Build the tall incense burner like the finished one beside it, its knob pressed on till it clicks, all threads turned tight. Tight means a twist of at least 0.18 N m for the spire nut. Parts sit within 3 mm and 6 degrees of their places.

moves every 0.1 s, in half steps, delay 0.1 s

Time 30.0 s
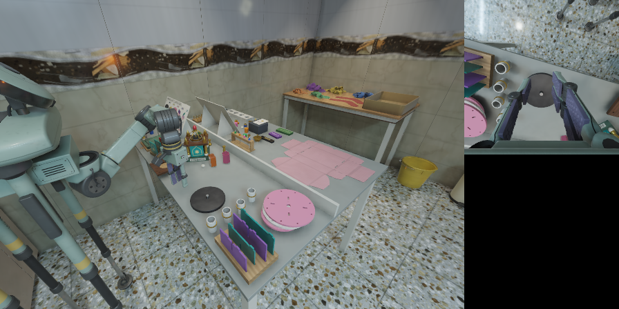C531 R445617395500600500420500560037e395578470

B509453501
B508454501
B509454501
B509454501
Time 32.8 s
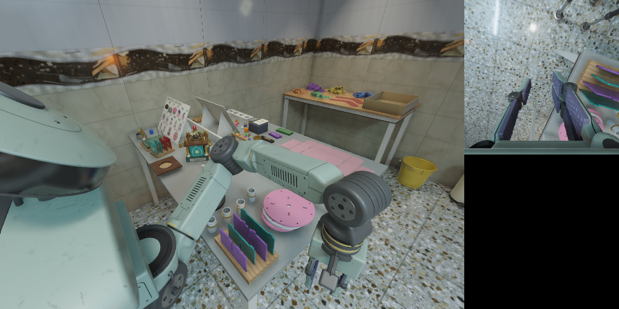C531 R544617302500600500418500558037e493578376

B507464501
B506466501
B506467501
B506467501
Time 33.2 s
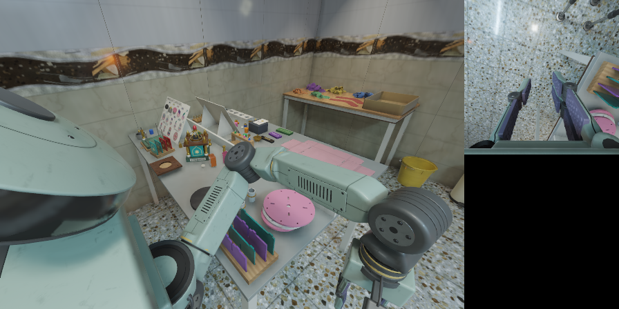C531 R555616292500600500418500558037e504578365

B506469500
B506471500
B506471501
B505472501
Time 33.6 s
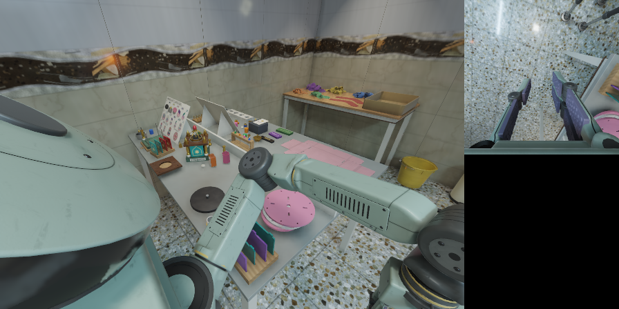C531 R565616283500600500418500558037e514578356

B505474501
B504476500
B504477500
B504478501
